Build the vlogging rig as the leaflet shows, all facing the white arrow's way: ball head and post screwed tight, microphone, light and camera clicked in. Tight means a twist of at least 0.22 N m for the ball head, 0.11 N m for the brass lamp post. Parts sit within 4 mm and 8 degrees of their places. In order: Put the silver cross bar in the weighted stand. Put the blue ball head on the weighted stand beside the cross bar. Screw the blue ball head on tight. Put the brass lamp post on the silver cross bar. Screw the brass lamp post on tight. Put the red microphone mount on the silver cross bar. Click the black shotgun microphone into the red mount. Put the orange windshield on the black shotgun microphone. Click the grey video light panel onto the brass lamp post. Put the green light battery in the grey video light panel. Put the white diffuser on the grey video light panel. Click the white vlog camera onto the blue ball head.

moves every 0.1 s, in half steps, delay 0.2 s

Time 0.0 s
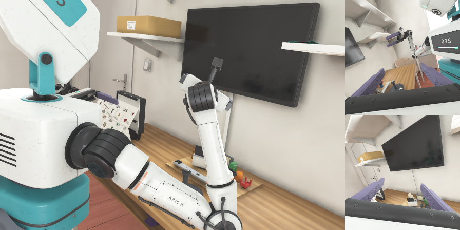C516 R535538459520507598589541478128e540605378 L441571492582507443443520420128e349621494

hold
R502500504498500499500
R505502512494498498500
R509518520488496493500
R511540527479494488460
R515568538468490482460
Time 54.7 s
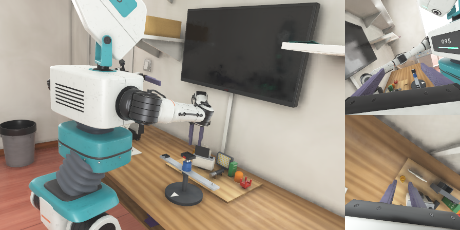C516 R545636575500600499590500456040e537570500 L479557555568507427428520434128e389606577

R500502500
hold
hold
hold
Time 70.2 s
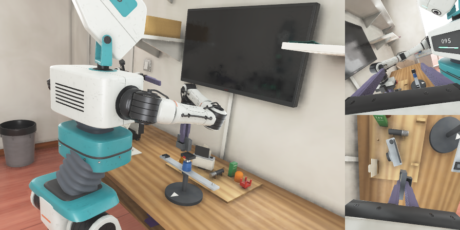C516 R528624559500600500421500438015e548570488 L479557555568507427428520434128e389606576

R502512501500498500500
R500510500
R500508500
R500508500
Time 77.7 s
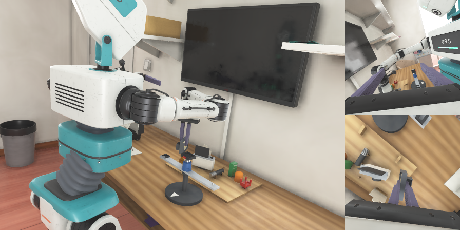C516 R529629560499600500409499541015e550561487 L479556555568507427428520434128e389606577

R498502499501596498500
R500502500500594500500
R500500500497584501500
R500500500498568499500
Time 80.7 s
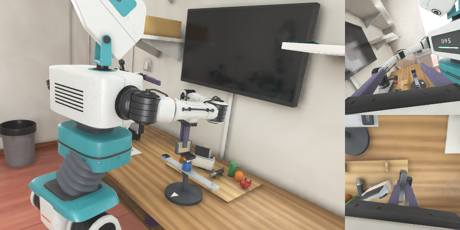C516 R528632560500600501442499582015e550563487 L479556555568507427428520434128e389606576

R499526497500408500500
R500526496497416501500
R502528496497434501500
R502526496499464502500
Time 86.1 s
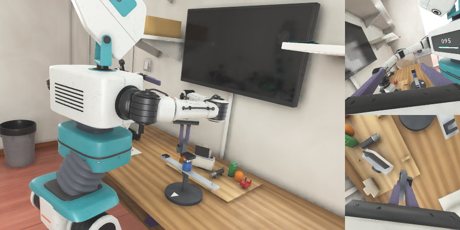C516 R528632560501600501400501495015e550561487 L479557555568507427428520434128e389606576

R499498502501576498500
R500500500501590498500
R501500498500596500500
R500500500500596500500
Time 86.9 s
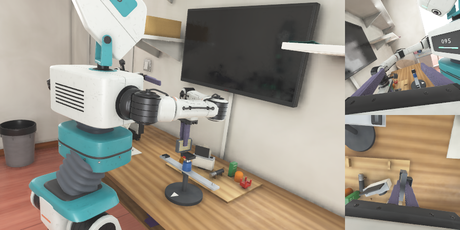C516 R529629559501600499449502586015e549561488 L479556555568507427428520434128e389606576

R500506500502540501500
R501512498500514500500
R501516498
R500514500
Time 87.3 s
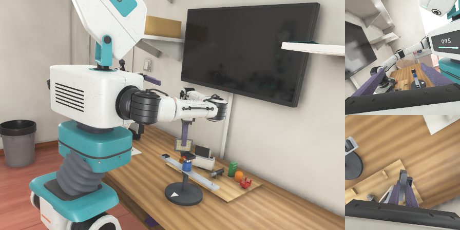C516 R528630559501600498496502600015e549562489 L479557555568507427428520434128e389606576

R500508500
hold
hold
R500510500
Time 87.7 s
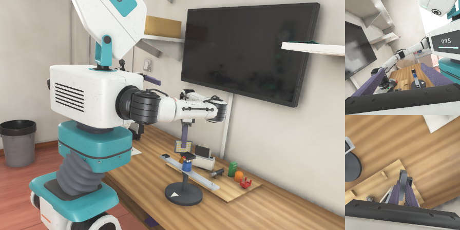C516 R528632559501600498497502600015e549563489 L479556555568507427428520434128e389606576

R500516500
R501522498
R501526498
R500528500
R501528498
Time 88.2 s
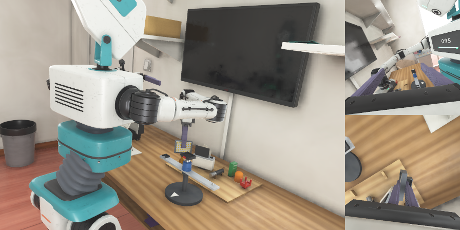C516 R528632559502600498497502600015e549563489 L479556555568507427428520434128e389606576

R501530498
hold
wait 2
R502494501
R501484498
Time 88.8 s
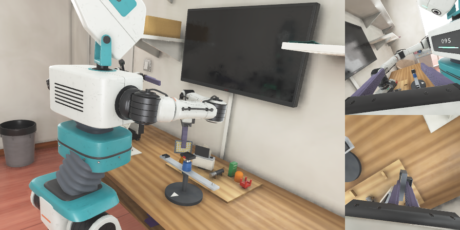C516 R528632560502600498497502600015e549563489 L479556555568507427428520434128e389606576

R500478500
R498480499500506500500
R500486500500532500500
R500494500500562500500
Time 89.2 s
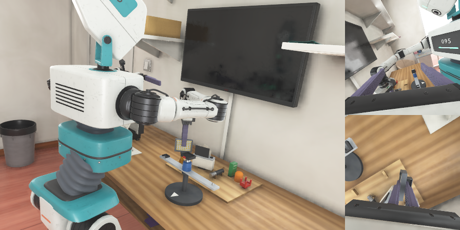C516 R529629559501600498498502600015e549562489 L479556555568507427428520434128e389606577

R500498500500584500500
R500500500500598500500
R500500500500604500500
R500500500501606498500
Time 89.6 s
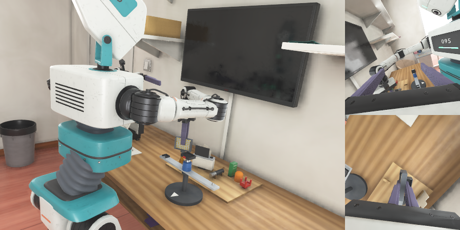C516 R529628559500600497546503589015e549561489 L479556555568507427428520434128e389606576

R500500500501608498500
R500500500500606500500
R500500500500606500500
R500500500500606500500
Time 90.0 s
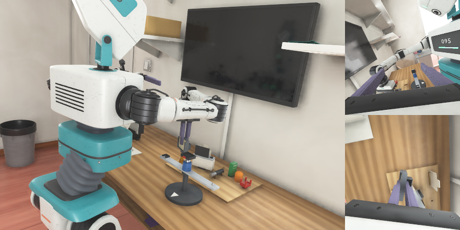C516 R528628559499600498596502528015e549562488 L479557555568507427428520434128e389606576

R498500499500606500500
R498500499500606500500
R500500500498608499500
R500500500498608499500
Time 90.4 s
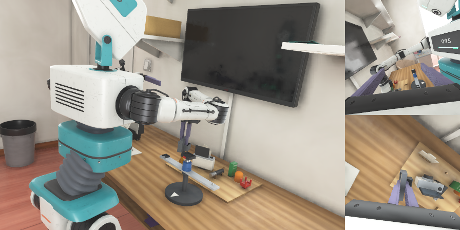C516 R528628559497600500587502451015e550564487 L479557555568507427428520434128e389606576

R499500502500606500500
R500500500501606498500
R500500500500606500500
R500500500500606500500
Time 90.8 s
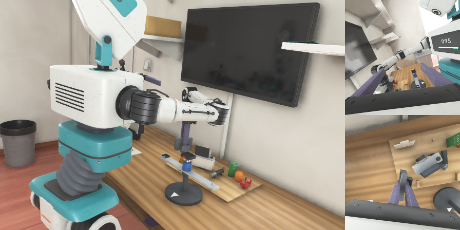C516 R528628559498600501525502403015e550565486 L479557555568507427428520434128e389606576

R500498500498606499500
R500498500498606499500
R500500500500594500500
R500500500500576500500
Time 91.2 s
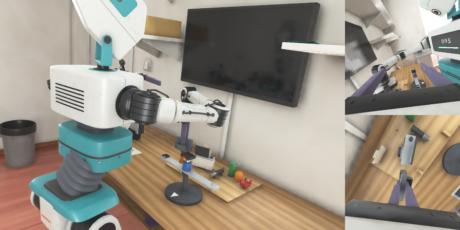C516 R528628559500600502448501415015e550566486 L479557555568507427428520434128e389606576

R500500500500544500500
R500500500500516500500
hold
hold
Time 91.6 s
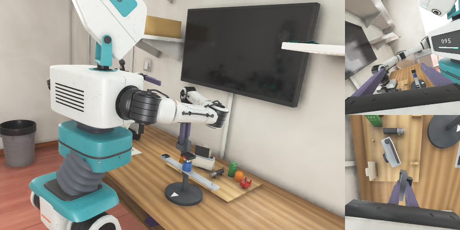C516 R528628559501600502415502447015e549567487 L479557555568507427428520434128e389606576

hold
R500500500499500502500
R500504500498500504500
R498508499498500504500
R498510499
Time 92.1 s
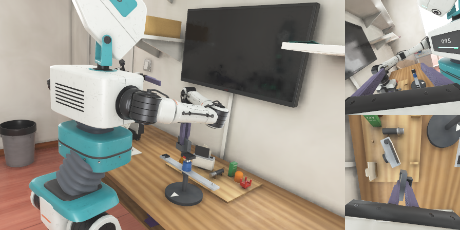C516 R529628559500600501415501447015e549567487 L479557555568507427428520434128e389606576

R500510500
R500510500
R500510500
R500510500
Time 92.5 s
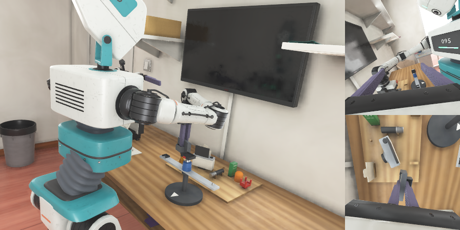C516 R528630559499600501415499447015e549569487 L479557555568507427428520434128e389606576

R500508500
hold
R500500500
hold
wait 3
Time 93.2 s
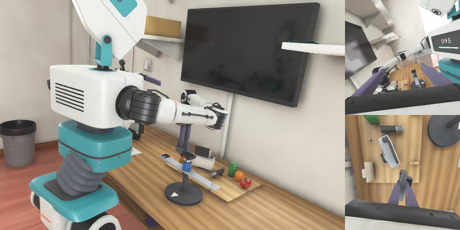C516 R528632559499600501415499447015e549569487 L479557555568507427428520434128e389606576

hold
R500502500
R500508500
R500514500
R500520500
R500524500
R500528500
R500530500
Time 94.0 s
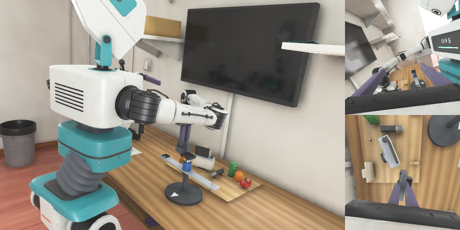C516 R528632559499600501415500447015e549569487 L479556555568507427428520434128e389606576

hold
R500530500
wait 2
R500474500
R500444500
R500420500502500501500
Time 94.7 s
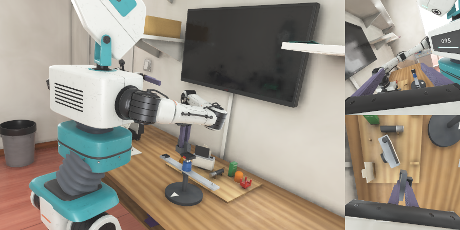C516 R528632559499600501415500447015e549570487 L479556555568507427428520434128e389606576

R497422496
R502434492500496500500
R507452483500492500500
R509462466500476500500
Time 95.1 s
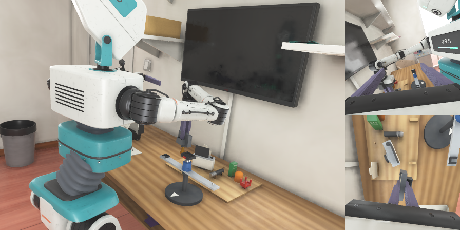C516 R528618559498600501415499447015e550563487 L479556555568507427428520434128e389606577

R511464454500458500500e524474463
R513470441500444500500e530466450
R515474436500436500500e530472443
R515476431498432499500e526472437
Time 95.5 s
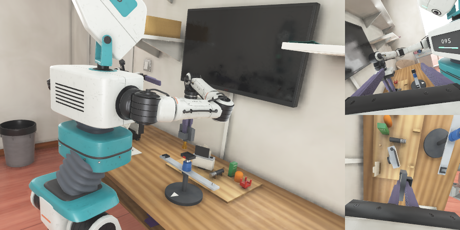C516 R530609552499600501426500433015e553558482 L479557555568507427428520434128e389606576

R515478431498432499500e522476440
R514482430500432500500e521488434
R515484431500432500500
R516486430498432499500
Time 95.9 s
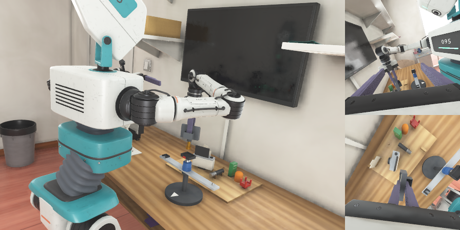C516 R533604538499600501468500405015e559552468 L479557555568507427428520434128e389606577

R516486430498432499500
R516486430500432500500
R515488429498432499500
R515490429498432499500
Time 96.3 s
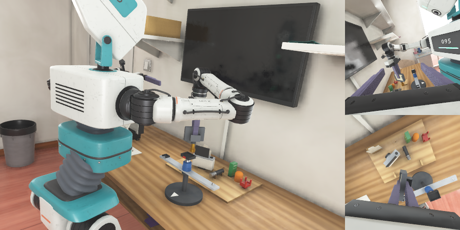C516 R537600523499600501519501402015e563552454 L479557555568507427428520434128e389606577

R516490430498430499500
R517490428500430500500
R517490428498432499500
R515490429498432499500
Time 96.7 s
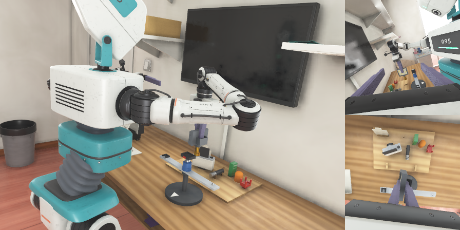C516 R540598507500600500565501424015e563553439 L479557555568507427428520434128e389606577

R514492430498432499500
R516492430498432499500
R516492430497432501500
R515494431497430501500
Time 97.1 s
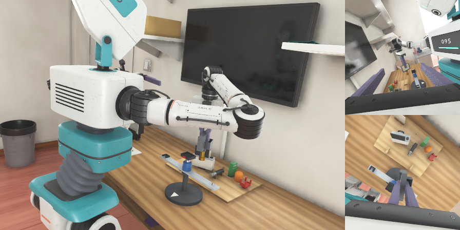C516 R543596491500600500594500466015e560553422 L479557555568507427428520434128e389606577

R515496433500430500500
R515498433500432500500
R515498433498434499500
R514500439498440499500
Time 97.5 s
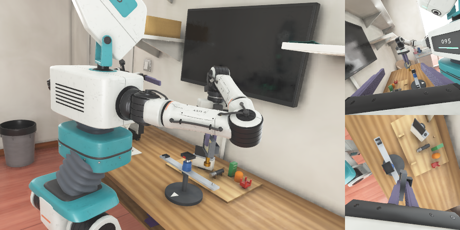C516 R547595476500600500598500518015e553553406 L479557555568507427428520434128e389606577

R511504449498450499500
R510512460498464499500
R507518470498478499500
R502524483
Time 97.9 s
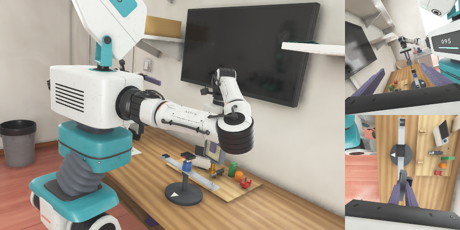C516 R550595463501600500581499558015e543553392 L479557555568507427428520434128e389606577

R501526494
R500516500500500500500
hold
R500500500
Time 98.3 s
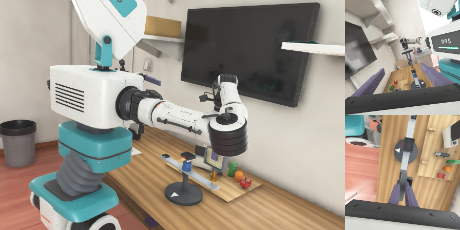C516 R551601459501600500575499566015e539552387 L479557555568507427428520434128e389606577

hold
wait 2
R500500500
R499504502500498500500
R497506501
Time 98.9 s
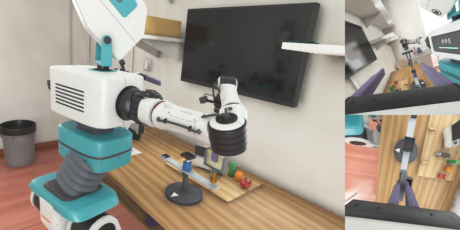C516 R551601459501600500575499566015e538552387 L479557555568507427428520434128e389606577

R498508499
R500508500
R500508500
R500508500
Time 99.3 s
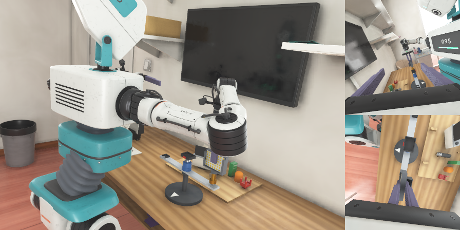C516 R550603459501600500575499567015e538552387 L479557555568507427428520434128e389606577

R500508500
R500506500
R500498500
hold
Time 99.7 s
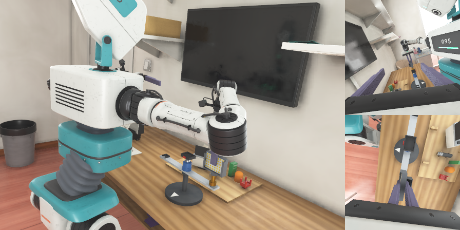C516 R550605459501600499575500566015e538552387 L479557555568507427428520434128e389606577

hold
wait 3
R500500500500534500500 L504492493502500501500
R500502500500570500500 L511488483507498504500
R498502499500594500500 L521500473517494511500
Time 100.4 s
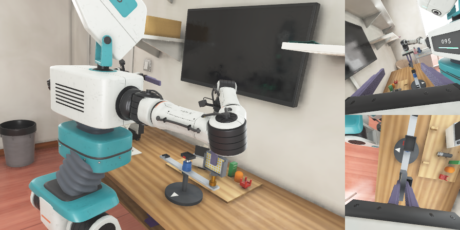C516 R550605459501600499575500566015e538552387 L479557555568507427428520434128e389606577

R497502501500608500500 L530516464527492517460
R497502501500616500500 L541534451539488525460
R497502501500616500500e502502501 L548548442548484529460
R497502501500616500500 L553556433550482533460
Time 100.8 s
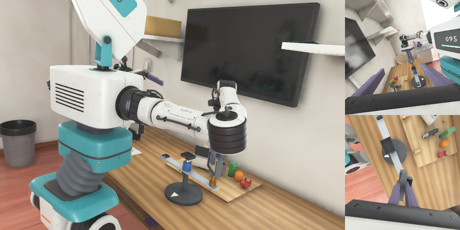C516 R550605459500600499600500507015e538551387 L484557550570521431428522434128e391601581

R499502502500616500500 L557562426550484533460e598420524
R499502502500616500500 L561564421544486532460
R499502502500616500500 L560562419534488529460
R499502502500616500500 L559562418525490526460
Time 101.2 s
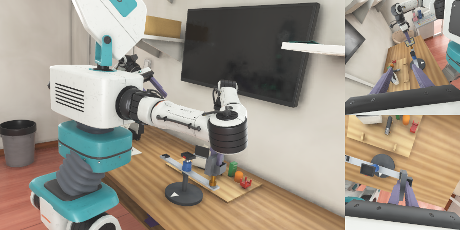C516 R550605459499600499569500428015e538551387 L495569535567559454430530435059e405585588

R499502502500616500500e500504500 L559562413515494524500
R499502502500614500500 L561562410504498522500
R501502503500614500500 L559562409493500521500
R501502503500616500500 L559562409485502519500e569522432
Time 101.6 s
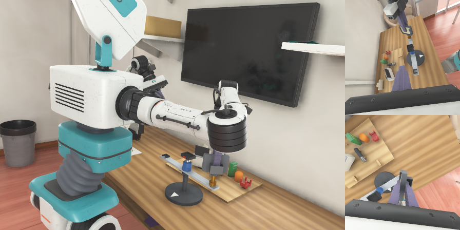C516 R550605459499600500489500401015e537550387 L508582517555578472428528436000e431573582

R501502503500614500500 L557562408479502518500e556534432
R501502503500602500500 L552560414478504516500e540536440
R501502503500584500500 L543556430481504510500e529534448
R501502503500548500500 L532548451486502506500
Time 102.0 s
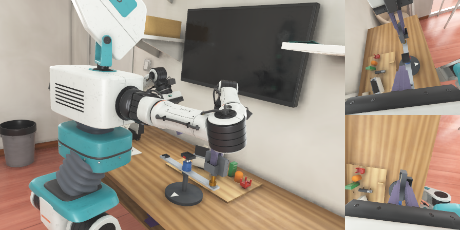C516 R550605459499600501417500444015e537550386 L521596498542584465425511435000e446576568

R501502503500516500500 L520538470
L510522485
hold
hold
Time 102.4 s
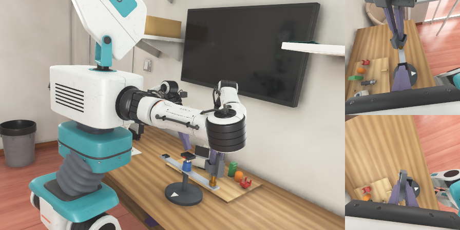C516 R550605459499600501402500480015e537550386 L528606486536582456423500436000e450582559

hold
L500510500
L500526500
L500532500
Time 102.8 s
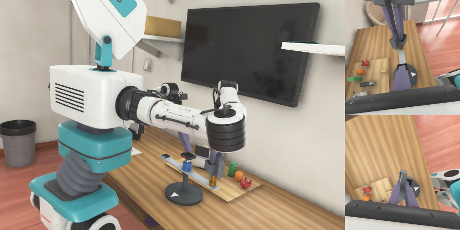C516 R550605459500600501402500481015e537550386 L528607486537582456423500436000e450582559

L502524501
L502526501
L502530501
L502534501
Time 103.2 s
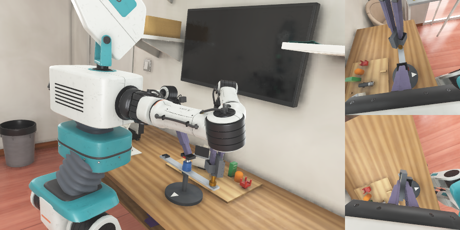C516 R550605459500600501402500481015e537549386 L528610486538581455423501436000e449584559

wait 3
R501498503 L502536501
R501492503
R501488503
R501482503
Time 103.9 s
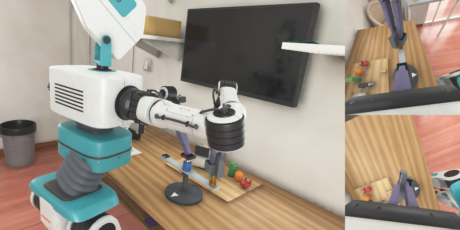C516 R550605459500600501402500481015e537549386 L528610486539580455423501436000e449585560

R501476503
R502480501
R504488500
R504490500
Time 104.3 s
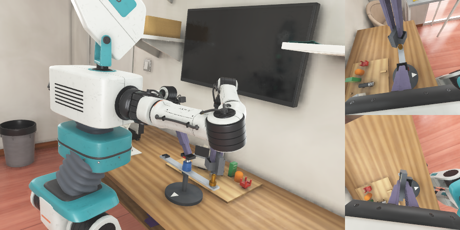C516 R550602460500600501402500480015e537550387 L528610486539580455423501436000e449585560

hold
R503498499
hold
hold
